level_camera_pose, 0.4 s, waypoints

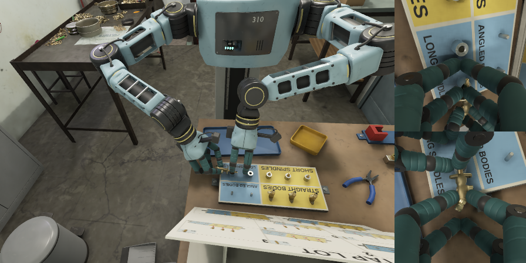R 17 540 347, 51 84 -19, -33 -1 -94, 6, tips 18 -8 130, 19 13 130, -19 6 130, -19 -5 130. L 90 529 336, -11 92 -38, -22 -40 -89, 0, tips 18 7 131, 19 -7 131, -19 -3 130, -19 11 129. Base. Camera 567, -4 74 67, 100 6 0
R504635337551584481467499406006t500500500i500500500m500500500r500500500 L522632334489592462478460411000t500500500i500500500m500500500r500500500 B500500500

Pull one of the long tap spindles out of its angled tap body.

R504635337551584481467499406000t500520488i500466478m500469477r500532477 L523637334491593464477462410000t500498499i500503498m500504499r500493499
